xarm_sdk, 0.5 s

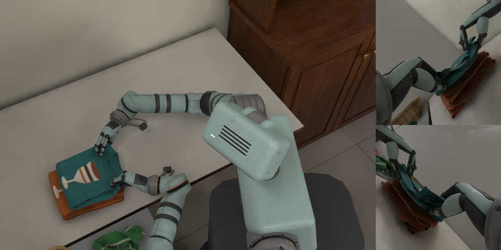R 552 -270 68, 43 62 -66, 37 55 75, 5, tips 13 26 106, 17 44 106, 3 45 106. L 499 -150 66, 75 -12 -65, -64 10 -76, 3, tips 11 -28 106, 15 -44 106, 3 -44 107. Base. Camera 329 569 1331, -5 -60 -80, -100 7 1
right.set_servo_cartesian([551.7, -269.9, 67.8, 131.3, 0.2, 145.7])
right.set_gripper_position(54)
right.move_thumb(12.5, 26.5, 105.8)
right.move_index(16.9, 43.7, 105.9)
right.move_middle(3.4, 44.8, 106.3)
left.set_servo_cartesian([499.2, -149.7, 66.0, -130.6, -0.1, -99.1])
left.set_gripper_position(36)
left.move_thumb(11.3, -28.0, 105.7)
left.move_index(14.9, -44.1, 105.8)
left.move_middle(2.5, -44.0, 106.6)
base.move(0.0, 0.0, 0.0)

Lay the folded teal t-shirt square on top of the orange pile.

right.set_servo_cartesian([553.2, -268.7, 68.0, 131.2, 0.3, 145.5])
right.set_gripper_position(0)
right.move_thumb(14.1, 45.5, 99.9)
right.move_index(16.5, 30.7, 100.7)
right.move_middle(3.8, 38.4, 103.0)
left.set_servo_cartesian([501.1, -148.0, 65.7, -130.3, 0.1, -98.7])
left.set_gripper_position(0)
left.move_thumb(13.9, -47.1, 99.7)
left.move_index(16.2, -31.2, 101.0)
left.move_middle(3.5, -37.5, 103.1)
